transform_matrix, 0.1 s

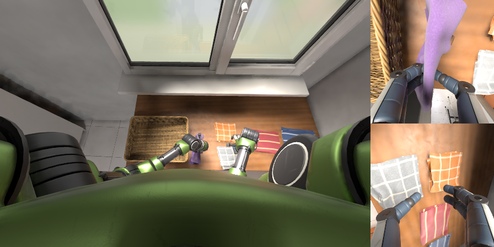R 300 -327 142, 37 -1 -93, 93 0 37, 44, tips 0 -31 145, 12 30 146, -12 30 146. L 265 -98 91, 0 0 -100, 0 -100 0, 0, tips 0 4 140, 12 -8 143, -12 -9 144. Base. Head 0 69. Camera 87 -1 1054, 36 0 -93, 0 -100 0
right matrix: 0.005 0.928 0.372 0.300 1.000 0.000 -0.012 -0.327 -0.011 0.372 -0.928 0.142; gripper: 0.044; thumb: 0.000 -0.031 0.145; index: 0.012 0.030 0.146; middle: -0.012 0.030 0.146
left matrix: 1.000 0.003 -0.003 0.265 0.003 -1.000 0.004 -0.098 -0.003 -0.004 -1.000 0.091; gripper: 0.000; thumb: 0.000 0.004 0.140; index: 0.012 -0.008 0.143; middle: -0.012 -0.009 0.144
base: 0.000 0.000 0.000
head: -0.001 1.200

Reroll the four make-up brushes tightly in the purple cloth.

right index: 0.012 0.031 0.146
left matrix: 1.000 0.003 -0.004 0.268 0.003 -1.000 0.006 -0.100 -0.004 -0.006 -1.000 0.108; thumb: 0.000 -0.010 0.133; index: 0.012 0.005 0.138; middle: -0.012 0.005 0.138
